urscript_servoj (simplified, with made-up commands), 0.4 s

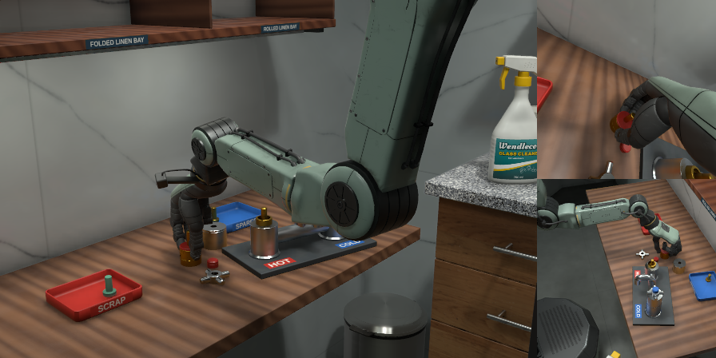R joints 22 7 91 -10 -62 17, 590 -217 35, 0 0 -100, 80 -60 0, 33, tips 20 28 149, 31 81 150, 8 80 149, -13 49 72. Torso joints 738. Camera -122 720 517, 48 -83 -29, -87 -49 -1
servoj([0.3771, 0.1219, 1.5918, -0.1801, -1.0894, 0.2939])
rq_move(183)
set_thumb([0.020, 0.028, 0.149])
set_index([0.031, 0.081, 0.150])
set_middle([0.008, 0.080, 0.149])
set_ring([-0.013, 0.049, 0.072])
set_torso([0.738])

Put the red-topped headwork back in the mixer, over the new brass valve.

servoj([0.3773, 0.1207, 1.5832, -0.1808, -1.0794, 0.2957])
rq_move(216)
set_thumb([0.021, 0.046, 0.145])
set_index([0.030, 0.073, 0.148])
set_middle([0.007, 0.072, 0.147])
set_ring([-0.013, 0.050, 0.068])
set_torso([0.760])
